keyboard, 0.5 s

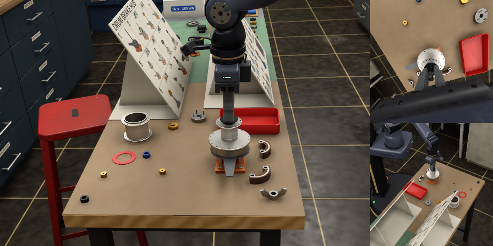R 61 449 848, -1 100 0, 13 0 99, 17. Camera 573, -3 48 88, 100 7 0

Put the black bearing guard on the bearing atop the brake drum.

> a1 r2 e1 z11
